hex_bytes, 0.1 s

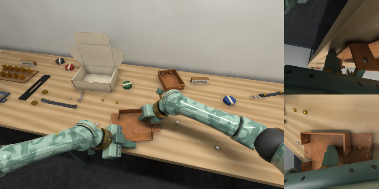R -3 533 328, -57 81 17, 81 51 28, 0. L -39 534 204, 70 70 12, -6 -11 99, 0. Base. Head 0 48. Camera 1330, 0 74 67, 100 0 0

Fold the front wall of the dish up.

800800800800800800FFF7FC81A7F9800800800FFF800800800800800
